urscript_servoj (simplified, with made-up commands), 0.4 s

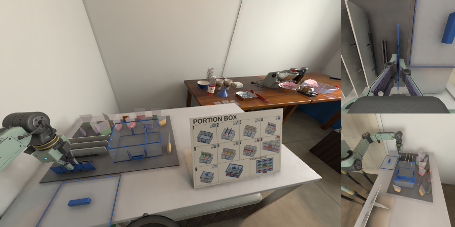R joints -88 100 84 102 -101 -94 87, 631 291 66, 0 0 -100, -98 21 0, 2. Torso joints 618. Base. Camera 238 -29 543, 75 -27 -60, -34 -94 0
servoj([-1.5294, 1.7394, 1.4648, 1.7824, -1.7567, -1.6370, 1.5130])
rq_move(250)
set_torso([0.618])
set_base([0.000, 0.000, 0.0000])

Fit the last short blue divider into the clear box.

servoj([-1.5262, 1.7854, 1.4281, 1.7564, -1.8076, -1.6676, 1.5589])
rq_move(255)
set_torso([0.617])
